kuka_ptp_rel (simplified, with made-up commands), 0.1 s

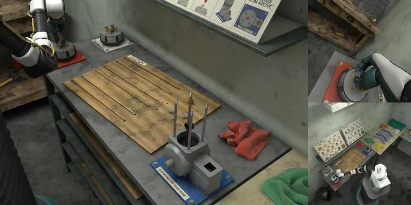R joints 16 24 97 30 -76 -8, 517 -344 97, 0 0 -100, 98 20 0, 9, tips 15 35 123, 23 59 124, 6 58 124, -10 40 61, -21 40 55. Torso joints 449. Base. Camera -883 -508 759, 77 -17 -61, -21 -98 0

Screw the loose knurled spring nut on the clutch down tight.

PTP_REL {A1 0.36, A2 -3.68, A3 -0.54, A4 -10.14, A5 -1.21, A6 9.78}
GRIP(0.0)
